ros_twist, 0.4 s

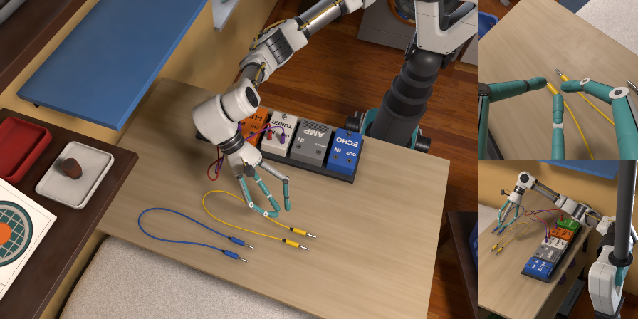R 730 -282 914, 20 63 -75, 30 -77 -56, 18, tips 0 -24 200, 10 5 200, -10 5 200. Base. Camera 1167 -190 1842, -49 -21 -84, -37 93 -2

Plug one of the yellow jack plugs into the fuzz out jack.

twist: {linear: {x: -0.019, y: 0.040, z: -0.123}, angular: {x: 0.12, y: 0.40, z: -0.06}}
gripper: {position: 0.018}
thumb: {thumb_x: 0.000, thumb_y: 0.000, thumb_z: 0.000}
index: {index_x: 0.000, index_y: 0.000, index_z: 0.000}
middle: {middle_x: 0.000, middle_y: 0.000, middle_z: 0.000}
cmd_vel: {linear: {x: 0.000, y: 0.000}, angular: {z: 0.000}}
